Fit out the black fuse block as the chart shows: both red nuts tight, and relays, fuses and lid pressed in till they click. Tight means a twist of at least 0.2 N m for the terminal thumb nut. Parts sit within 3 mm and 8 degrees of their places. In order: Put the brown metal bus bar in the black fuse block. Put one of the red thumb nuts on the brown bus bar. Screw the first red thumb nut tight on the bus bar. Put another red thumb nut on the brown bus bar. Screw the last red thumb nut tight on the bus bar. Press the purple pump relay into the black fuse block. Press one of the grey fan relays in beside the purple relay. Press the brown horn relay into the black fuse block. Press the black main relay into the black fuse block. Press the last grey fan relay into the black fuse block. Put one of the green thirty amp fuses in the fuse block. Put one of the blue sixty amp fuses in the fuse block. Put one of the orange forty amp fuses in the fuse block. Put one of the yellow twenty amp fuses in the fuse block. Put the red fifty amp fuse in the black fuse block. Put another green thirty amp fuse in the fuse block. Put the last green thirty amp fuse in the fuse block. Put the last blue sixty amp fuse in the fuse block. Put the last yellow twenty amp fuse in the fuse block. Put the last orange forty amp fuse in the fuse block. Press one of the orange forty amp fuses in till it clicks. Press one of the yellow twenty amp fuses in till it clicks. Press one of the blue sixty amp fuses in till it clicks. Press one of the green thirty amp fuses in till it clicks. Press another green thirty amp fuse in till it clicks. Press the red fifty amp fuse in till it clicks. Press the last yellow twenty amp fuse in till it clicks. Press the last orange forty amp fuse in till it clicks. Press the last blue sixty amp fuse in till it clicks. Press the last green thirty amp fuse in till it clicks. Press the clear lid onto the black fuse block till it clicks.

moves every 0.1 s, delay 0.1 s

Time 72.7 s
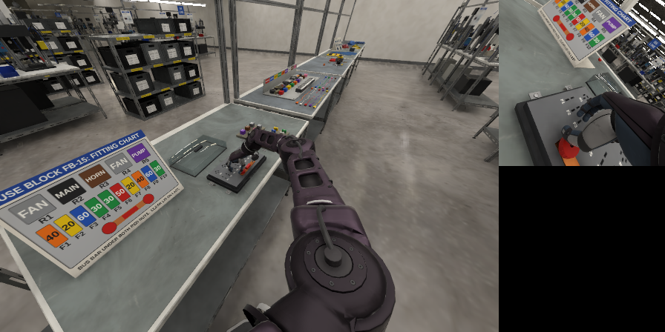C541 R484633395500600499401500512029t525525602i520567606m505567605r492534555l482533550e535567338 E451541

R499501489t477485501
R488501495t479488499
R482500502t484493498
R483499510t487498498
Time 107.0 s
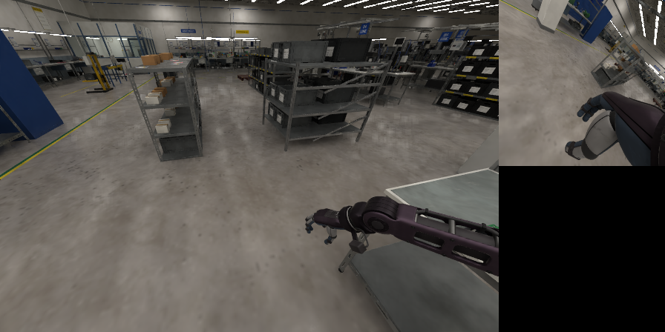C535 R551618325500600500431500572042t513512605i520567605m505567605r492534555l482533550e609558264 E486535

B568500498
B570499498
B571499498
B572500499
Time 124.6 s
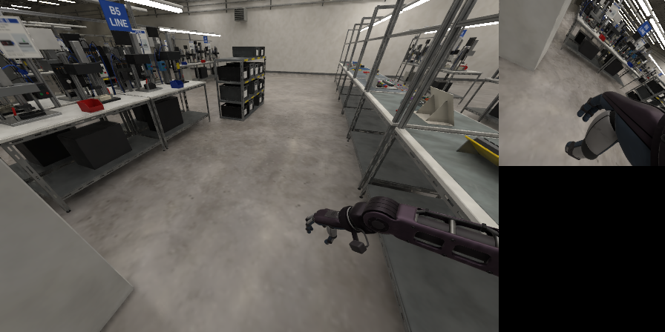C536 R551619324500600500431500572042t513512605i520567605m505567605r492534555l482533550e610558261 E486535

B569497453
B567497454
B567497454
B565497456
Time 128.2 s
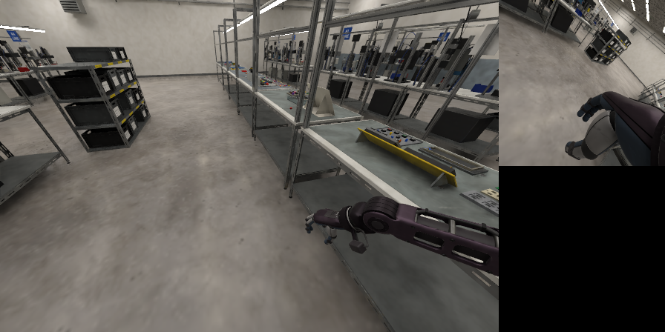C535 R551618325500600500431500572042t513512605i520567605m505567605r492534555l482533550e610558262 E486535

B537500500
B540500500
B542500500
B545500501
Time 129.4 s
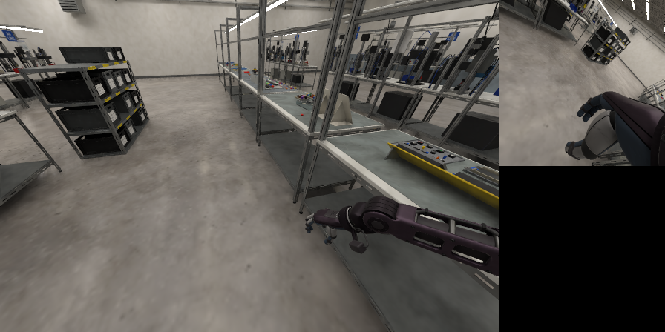C535 R551618325500600500431500572042t513512605i520567605m505567605r492534555l482533550e609558264 E486535

B565500501
B566500501
B568500501
B568500501
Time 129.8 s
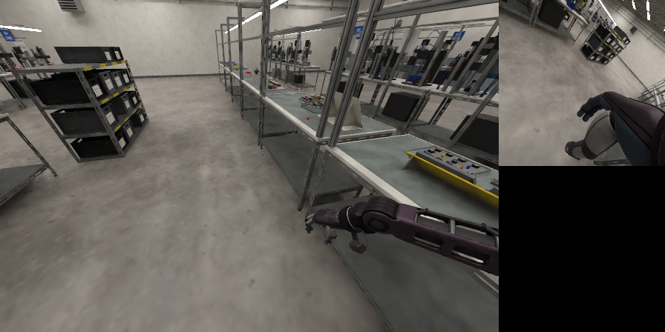C535 R551618325500600500431500572042t513512605i520567605m505567605r492534555l482533550e609558264 E486535

B570500500
B572500500
B571500501
B574500501
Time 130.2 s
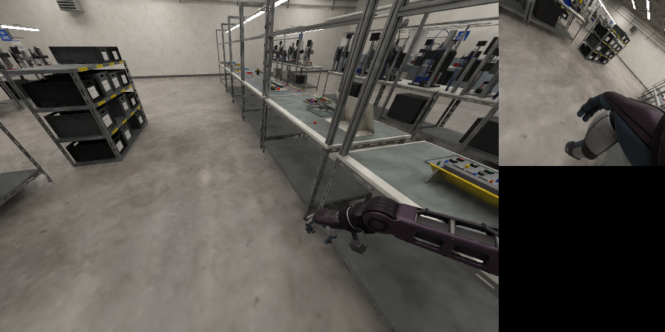C535 R551619324500600500431500572042t513512605i520567605m505567605r492534555l482533550e609558264 E486535

B575500501
B575500501
B574500501
B574500500
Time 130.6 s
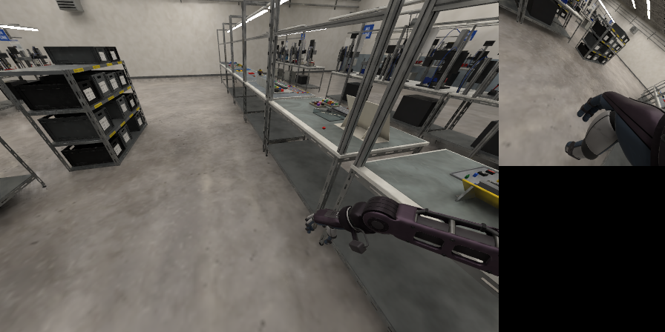C536 R551619324500600500431500572042t513512605i520567605m505567605r492534555l482533550e609558264 E486535

B574500500
B574500501
B573500501
B574500501
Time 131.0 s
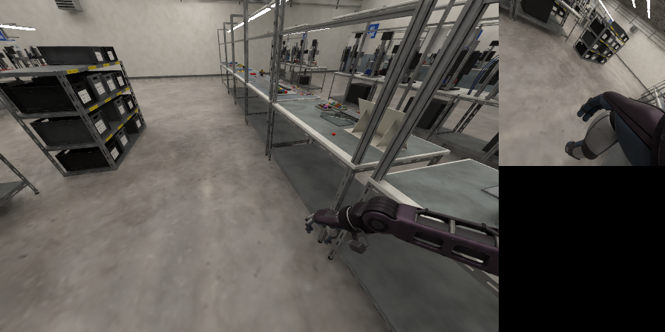C535 R551618324500600500431500572042t513512605i520567605m505567605r492534555l482533550e609558264 E486535

B573500501
B573500501
B571500500
B571500500
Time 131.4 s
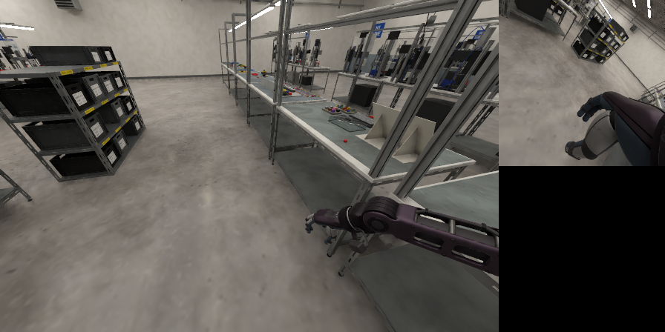C535 R551618325500600500431500572042t513512605i520567605m505567605r492534555l482533550e609558264 E486535

B568500501
B568500501
B566500501
B564500501
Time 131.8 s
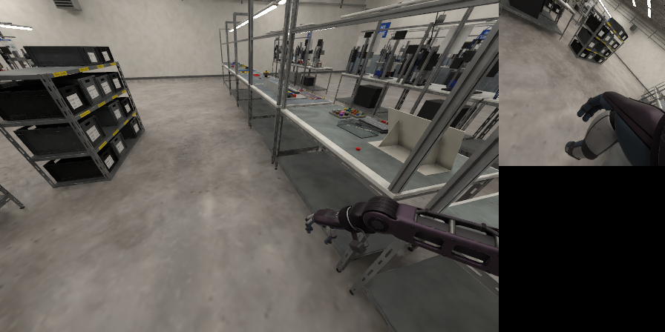C535 R551618325500600500431500572042t513512605i520567605m505567605r492534555l482533550e609558264 E486535

B562500500
B562500500
B560500501
B556500501
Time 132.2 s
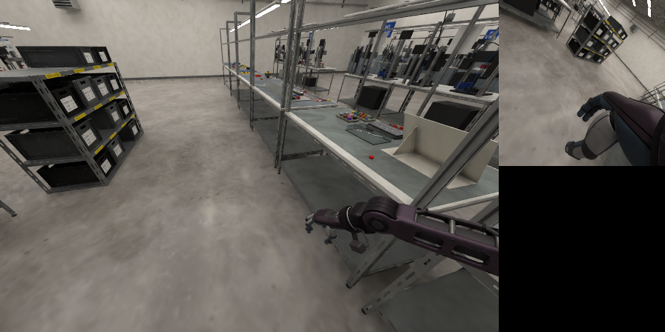C535 R551618325500600500431500572042t513512605i520567605m505567605r492534555l482533550e609558263 E486535

B554500500
B552500500
B550500501
B547500501
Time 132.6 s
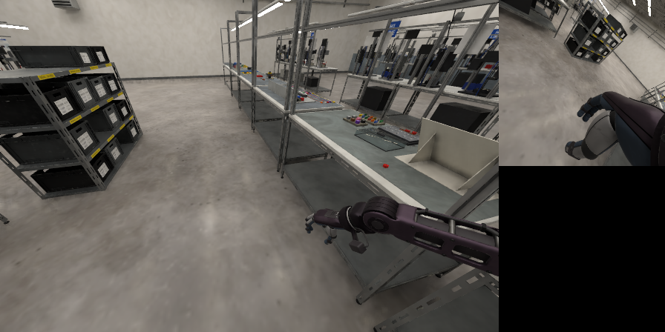C535 R551618324500600500431500572042t513512605i520567605m505567605r492534555l482533550e610558263 E486535

B544500500
B542500500
B539501500
B536501501
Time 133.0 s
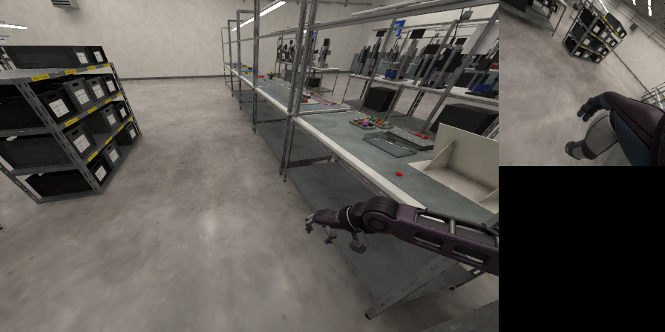C536 R551619324500600500431500572042t513512605i520567605m505567605r492534555l482533550e610558262 E486535

B532500501
B530499500
B527500500
B524500500
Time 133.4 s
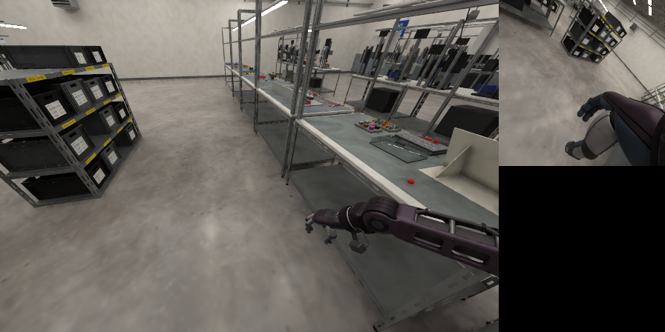C536 R551619324500600500431500572042t513512605i520567605m505567605r492534555l482533550e610558261 E486535

B520500500
B517500500
B514500500
B511500500
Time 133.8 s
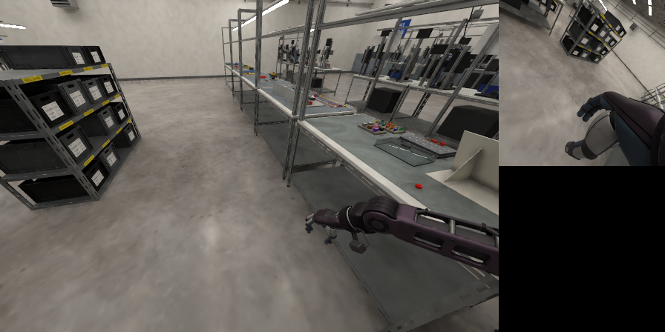C536 R551619324500600500431500572042t513512605i520567605m505567605r492534555l482533550e610558260 E486535

B507500500
B504500500
hold
B504501497
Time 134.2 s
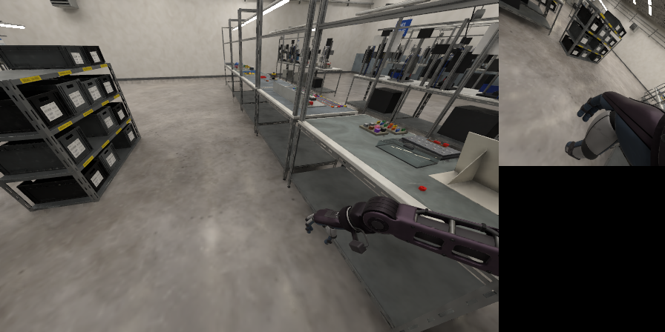C536 R551619324500600500431500572042t513512605i520567605m505567605r492534555l482533550e610558260 E486535

B509501492
B515502487
B520503484
B525504480
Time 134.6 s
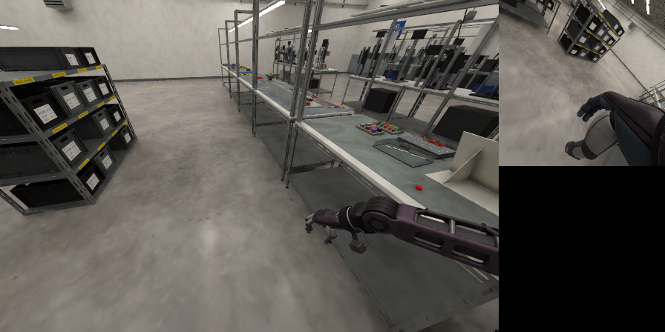C535 R551618325500600500431500572042t513512605i520567605m505567605r492534555l482533550e610558261 E486535

B530504475
B534504471
B538505468
B543506465
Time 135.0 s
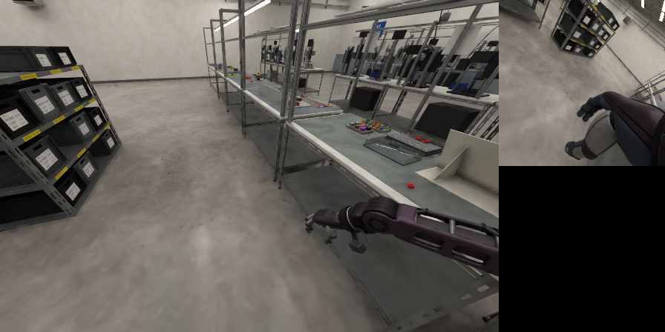C535 R551618325500600500431500572042t513512605i520567605m505567605r492534555l482533550e610558261 E486535

B548506461
B551506457
B554506454
B558506452
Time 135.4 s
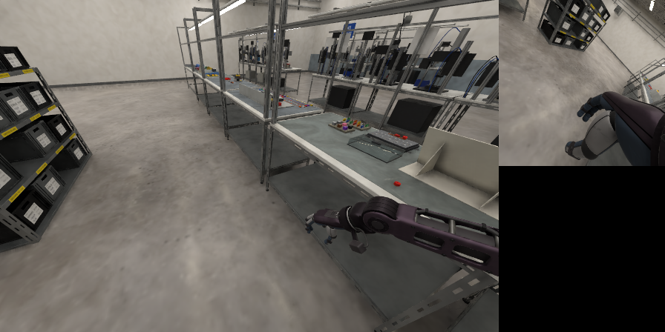C535 R551618325500600500431500572042t513512605i520567605m505567605r492534555l482533550e610558261 E486535

B561507450
B563507448
B565507446
B567507444
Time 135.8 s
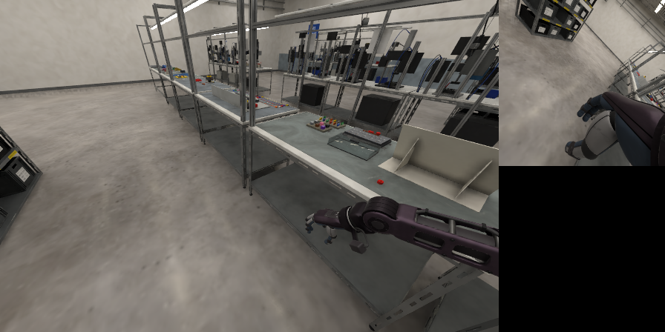C535 R551618325500600500431500572042t513512605i520567605m505567605r492534555l482533550e610558261 E486535

B570507441
B572507440
B571507441
B573508440
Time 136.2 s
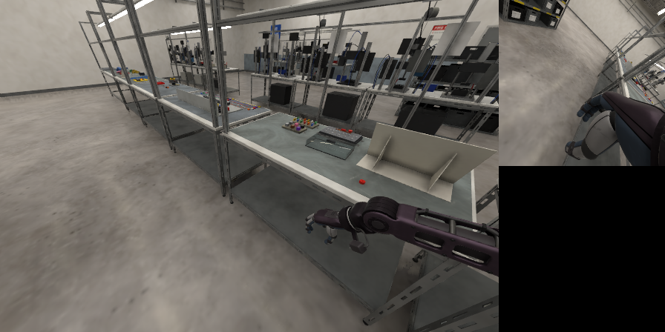C535 R551618325500600500431500572042t513512605i520567605m505567605r492534555l482533550e610558261 E486535

B573508440
B572507440
B571507441
B572507440
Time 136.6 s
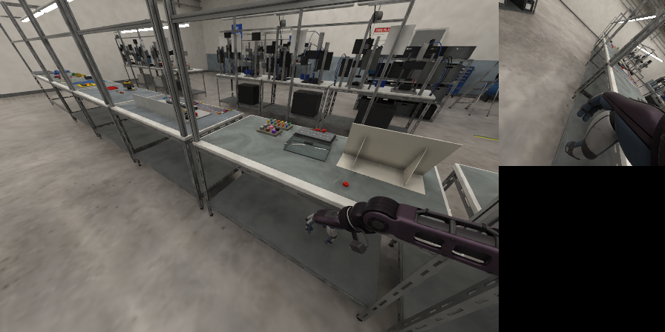C535 R551618325500600500431500572042t513512605i520567605m505567605r492534555l482533550e610558261 E486535

B570507442
B569507442
B567507444
B564507447
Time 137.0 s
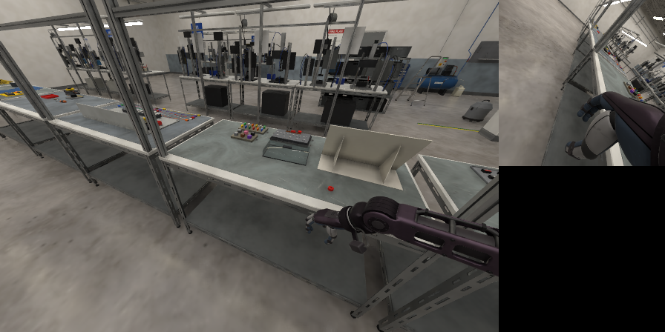C535 R551619324500600500431500572042t513512605i520567605m505567605r492534555l482533550e610558261 E486535

B562507449
B560507450
B556507453
B552506456
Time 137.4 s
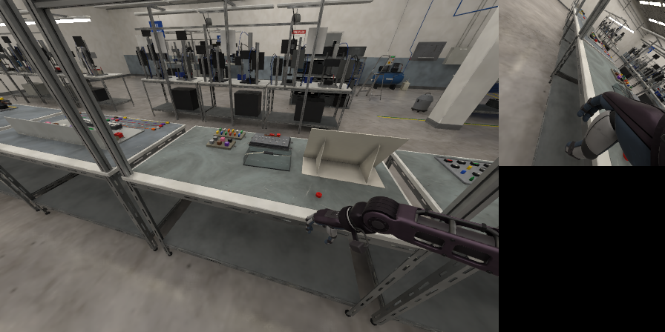C536 R551619324500600500431500572042t513512605i520567605m505567605r492534555l482533550e610558261 E486535

B548506460
B544505464
B540505466
B536505470
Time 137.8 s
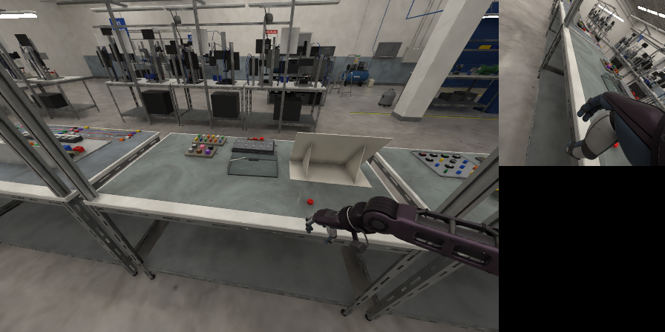C536 R551619324500600500431500572042t513512605i520567605m505567605r492534555l482533550e610558260 E486535

B531505474
B526503478
B522503482
B517502486
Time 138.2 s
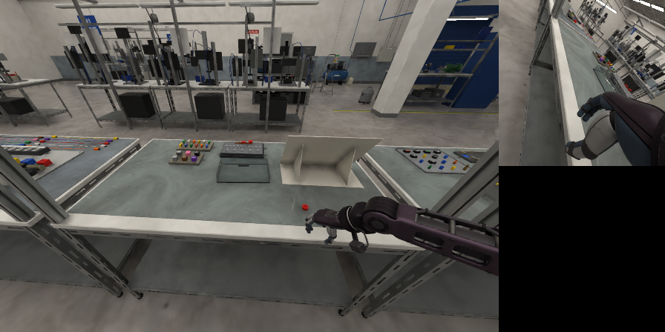C536 R551618324500600500431500572042t513512605i520567605m505567605r492534555l482533550e611558260 E486535

B511502491
B506501495
hold
hold
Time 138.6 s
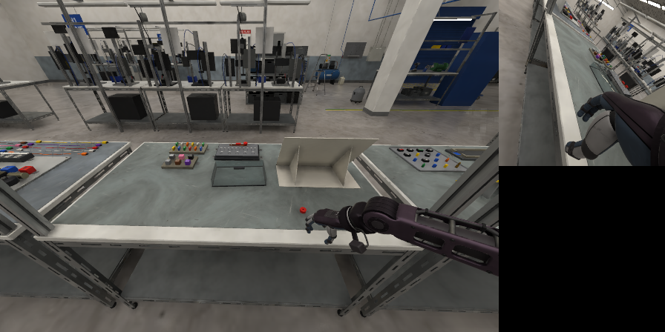C536 R551619324500600500431500572042t513512605i520567605m505567605r492534555l482533550e611558260 E486535

hold
hold
hold
R501501513500504500500
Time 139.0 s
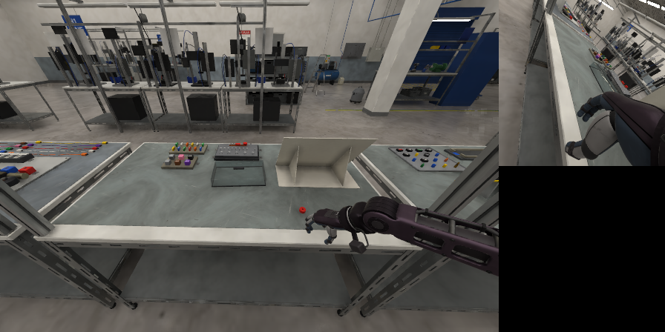C535 R551618325500600500431500572042t513512605i520567605m505567605r492534555l482533550e610558260 E486535

R505503526500508500500
R508505540500511500500
R509505549500513500500
R510506553500515499500
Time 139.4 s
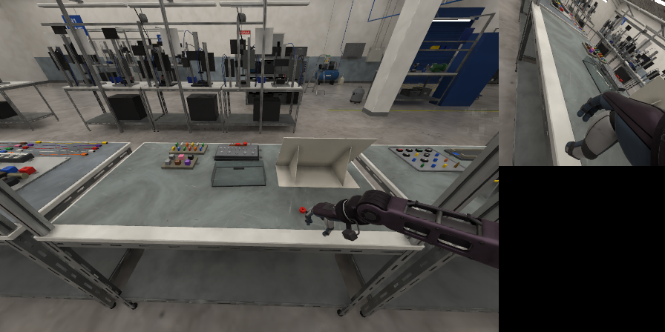C535 R554620337499600500441500580042t513512605i520567605m505567605r492534555l482533550e607559270 E486535

R510506553501517499500
R508506549501518499500
R506506542501519500500
R502506533501519500500
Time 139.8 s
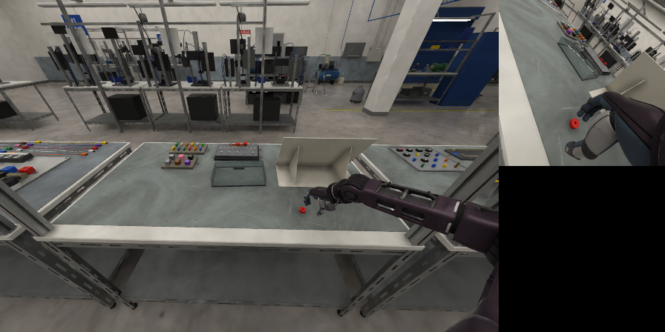C536 R558623359500600499462501593042t513512605i520567605m505567605r492534555l482533550e600561284 E486535

R499506525501519499500e486502520
R496506518501519499500e486501519
R495508513501519499500
R495518509500515500500
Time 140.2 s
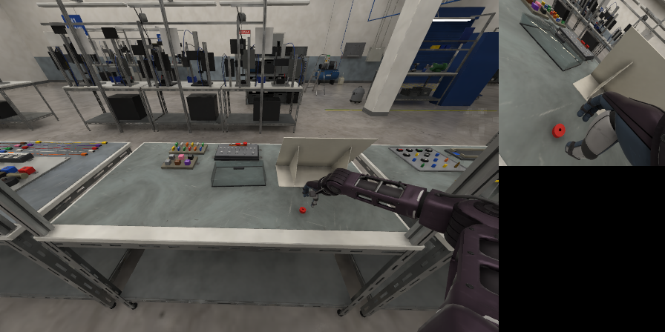C536 R558626369500600500490500599042t513512605i520567605m505567605r492534555l482533550e594562292 E486535

R496528506500511500500
R498531502
R499528500
R499516499
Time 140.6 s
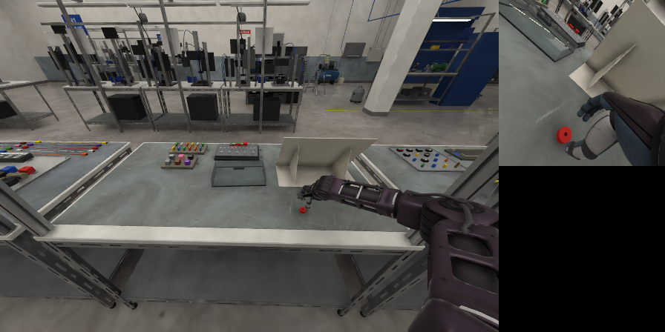C536 R557638372500600499503501600042t513512605i520567605m505567605r492534555l482533550e590568296 E486535

hold
hold
hold
hold
R499504499
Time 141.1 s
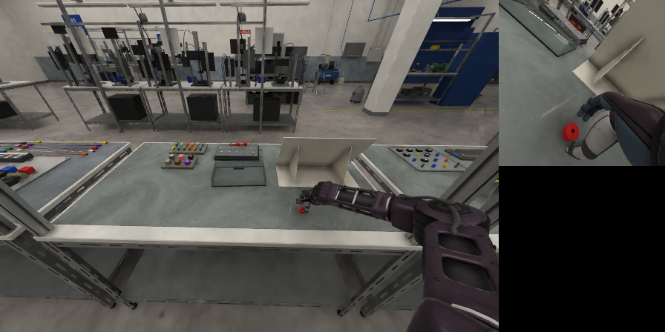C536 R557641372500600500503500600042t513512605i520567605m505567605r492534555l482533550e590568296 E486535

R498509499
R498510499
R499509498
R499505498
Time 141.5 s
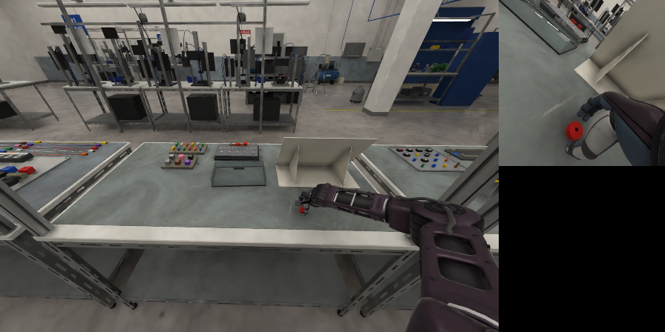C536 R557644372500600500503500600042t513512605i520567605m505567605r492534555l482533550e589570297 E486535

hold
hold
Rt500505500i500495500m500496500
hold
Ri500495500m500496500
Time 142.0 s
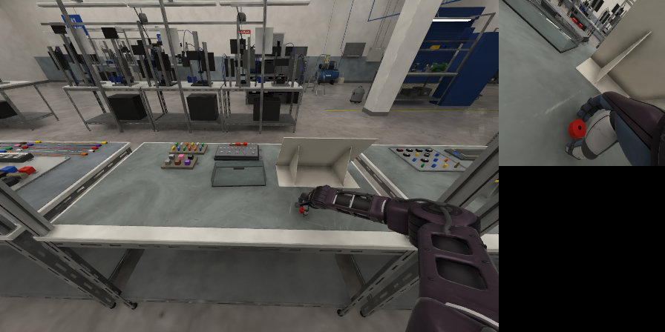C536 R557645371500600500503500600038t513514605i520565605m505565605r492534555l482533550e589571297 E486535

Rt500504500i500495500m500496500
Rt500504500i500495500m500496500
Rt500504500i500495500m500496500
Rt500504500i500495500m500496500
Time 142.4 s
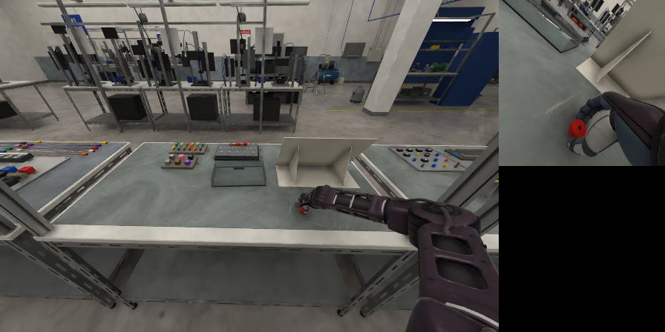C536 R557645371500600500503500600028t513519605i520558605m505560605r492534555l482533550e589571297 E486535

Rt500504500i500495500m500496500
Rt500502500i500497500m500496500
Rt500499500i500501500m500496501
Rt500502499i500499499m500500501
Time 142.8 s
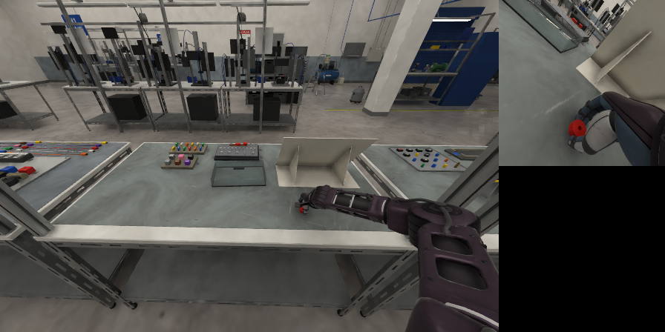C536 R557645371500600500503500600023t513520605i520555606m505556605r492534555l482533550e589571297 E486535

Rt501510498i499495499m500498499
Rt501518496i499491498m500495497r500500498l500500498
Rt501516496i499492498
R499494499i499491498m500493497r500500497
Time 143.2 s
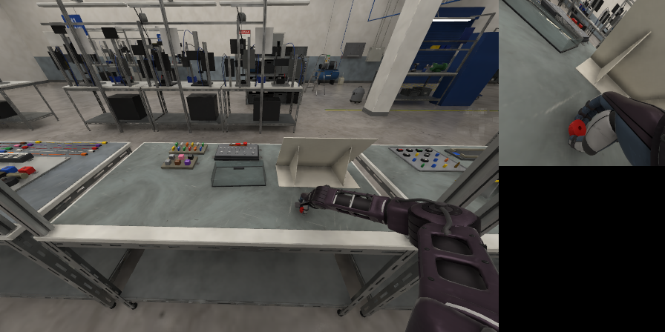C536 R557645371500600500503500600020t513522604i520555606m505556605r492534554l482533549e589571297 E486535

R499485499l501500498
R498473499r500500498
R497461497r500500498l501500498
R492457488
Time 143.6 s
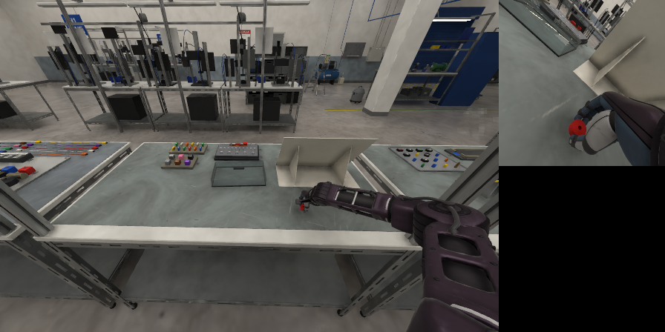C536 R556637371500600500503500600020t512522604i520554606m506556605r492534552l483533547e591566295 E486535

R485462476t502515495i499491497r500500498l500500498e513482488
R478471465t502517495i498490497m499492497r500500498l500500498e512488487
R474482459t503519494i498489496m499491496r500500498e510495488
R475490461t503520494e506499492
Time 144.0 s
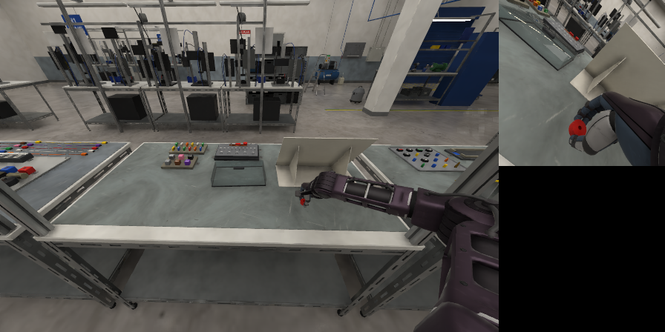C535 R549623360500600500503500600020t512522604i520554606m505555605r492534549l483533545e596562290 E486535

R479493467m500491497r499501499l500501499e504498495
R485496477m500492497
R492498489
Rt503517495i499491497m500493497r500501499l500501499
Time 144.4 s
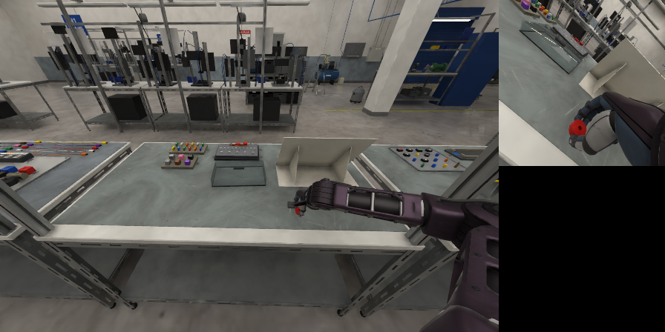C535 R542620349500600500503500600019t512522604i520554605m505555605r492534548l482534544e597561289 E486535

Rt502514496i499493498m500495498
Rr500501499
Rr500501499
hold
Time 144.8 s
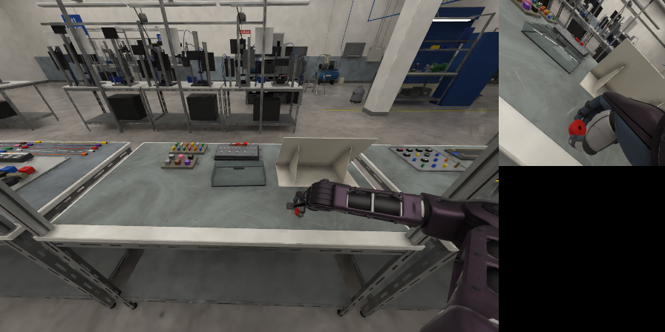C535 R542620348500600500503500600020t513522604i520554605m505555605r492535547l482535543e597561289 E486535

B500499497
B500498492
B500496486
B500494480
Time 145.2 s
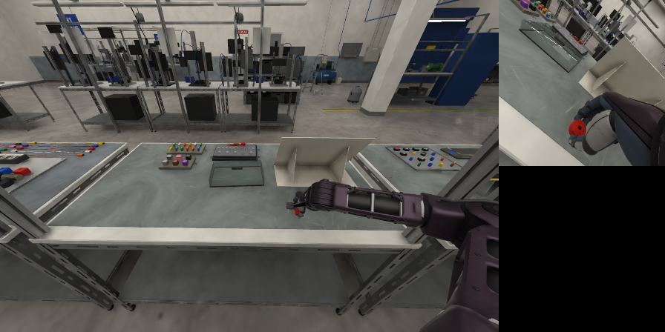C536 R542620348500600500503500600020t513522604i520554605m505555605r492536547l482535543e598561289 E486535

B500492474
B499490468
B499489463
B500488458
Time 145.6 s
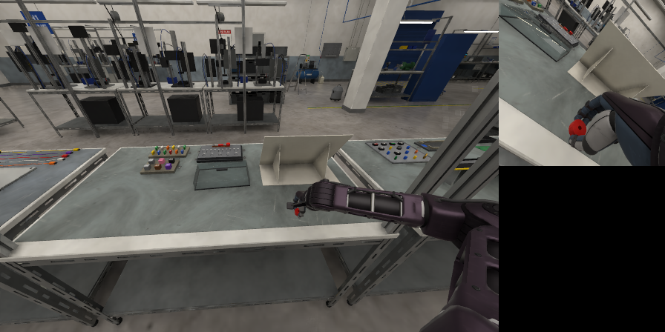C536 R542620348500600500503500600020t513522604i520554605m505555605r492536547l482535543e597561288 E486535

B500486452
B499485448
Ri498491497 B498483443
B499482439
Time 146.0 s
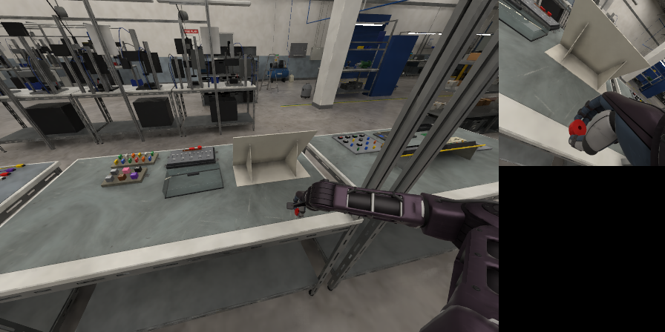C536 R542620348500600499503501600020t513522604i520554605m505555605r492536547l482535543e598561288 E486535

R500499498 B499481436
B499480431
B498479429
B498478425
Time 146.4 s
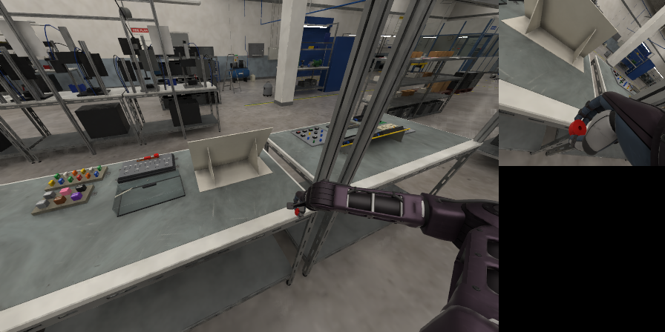C536 R542620348500600499503501600020t513522604i520554605m505555605r492536547l482535543e598561288 E486535

B498477424
B498476420
B498477419
B498476416
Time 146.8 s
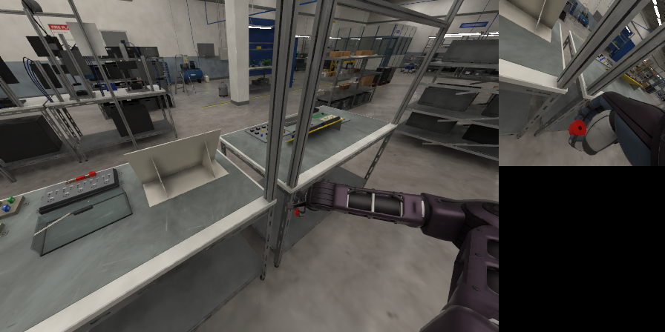C536 R542620348500600499503501600020t513522604i520554605m505555605r492536547l482535543e597561288 E486535

B498476418
B498475417
B498475415
B498475416
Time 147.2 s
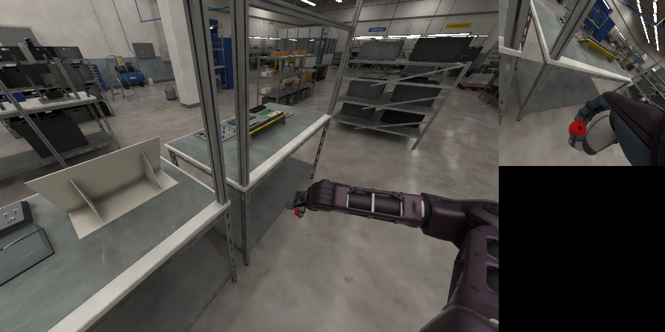C536 R542620348500600499503501600020t513522604i520554605m505555605r492536547l482535543e597561288 E486535

B498476418
B498476419
B498476419
B498477422
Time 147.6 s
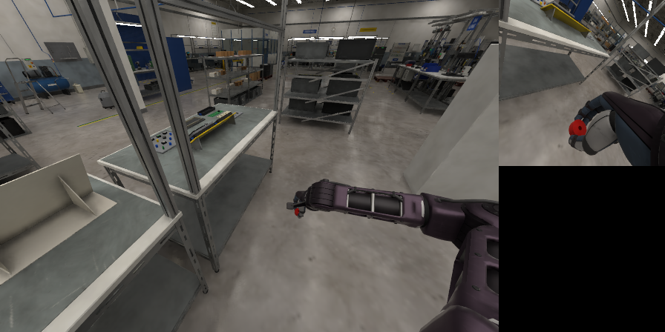C536 R542620348500600500503500600020t513522604i520554605m505555605r492536547l482535543e597561288 E486535

B498478424
B498479428
B498479429
B499481434
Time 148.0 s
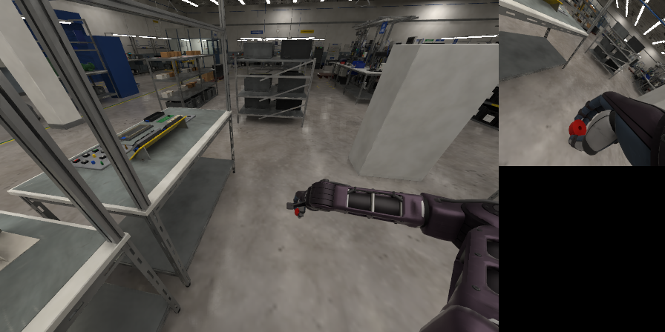C536 R542620348500600500503500600020t513522604i520554605m505555605r492536547l482535543e597561288 E486535

B499482437
B499483442
B499484446
B499485450
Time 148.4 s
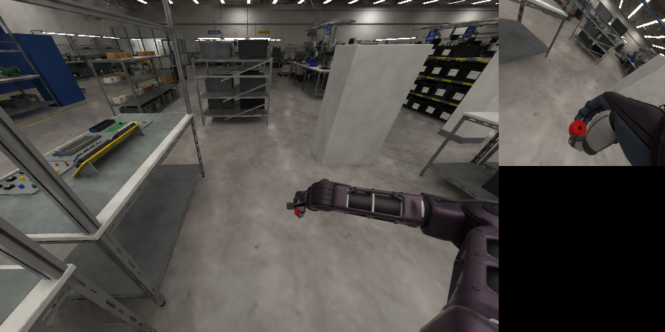C536 R542620348500600500503500600020t513522604i520554605m505555605r492536547l482535543e597561289 E486535

B499486455
B499488461
B500490466
B500492471
